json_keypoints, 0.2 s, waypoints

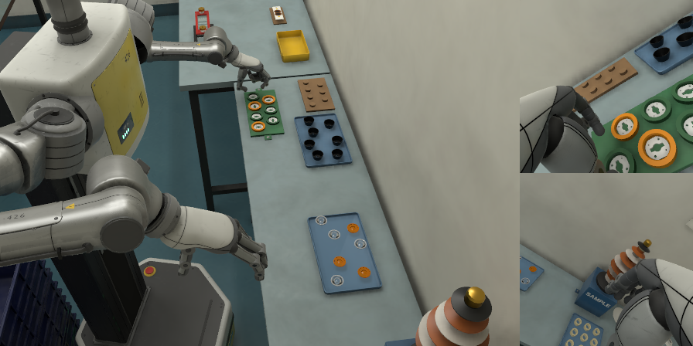R 418 -376 1241, 5 1 -100, 98 18 5, 104, tips 9 -10 133, 25 112 135, 7 113 135, -11 113 131. L 283 638 847, 7 -5 -100, -94 -34 -5, 29, tips 14 -19 122, 16 -82 123, 7 -47 80, -11 -43 71. Base. Camera 577 -823 1920, -14 69 -71, 99 16 -3
{"right": {"points": [412.0, -376.9, 1361.3, 357.5, -387.4, 1238.2, 479.0, -365.0, 1244.6], "thumb": [8.8, -10.0, 133.1], "index": [24.9, 112.3, 134.9], "middle": [6.5, 112.7, 135.3], "ring": [-11.4, 113.1, 131.3]}, "left": {"points": [273.7, 643.5, 966.7, 259.4, 629.7, 845.8, 305.8, 646.5, 848.5], "thumb": [14.5, -19.0, 122.3], "index": [16.4, -82.1, 123.3], "middle": [7.0, -47.1, 80.1], "ring": [-11.1, -43.5, 70.9]}, "base": [0.0, 0.0, 0.000]}

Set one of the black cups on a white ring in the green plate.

{"right": {"points": [411.7, -377.2, 1361.3, 357.1, -387.6, 1238.3, 478.6, -365.2, 1244.7]}, "left": {"points": [304.0, 625.5, 992.4, 289.1, 613.9, 871.3, 336.5, 628.2, 874.2], "thumb": [14.2, -19.0, 122.2], "index": [16.5, -81.8, 123.2], "middle": [7.0, -47.3, 79.6], "ring": [-11.1, -43.5, 70.8]}}
